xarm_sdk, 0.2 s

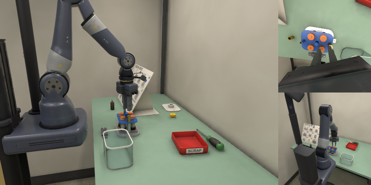R 365 15 959, 0 0 -100, 44 -90 0, 24. Base. Camera 212 -859 1276, 23 94 -27, 97 -23 0
arm.set_servo_cartesian([364.7, 15.0, 958.7, 179.8, -0.2, 26.1])
arm.set_gripper_position(186)
base.move(0.0, 0.0, 0.0)

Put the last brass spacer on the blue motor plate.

arm.set_servo_cartesian([360.8, 66.7, 967.5, 179.8, -0.2, 20.1])
arm.set_gripper_position(295)
base.move(0.1, 0.1, 0.0)
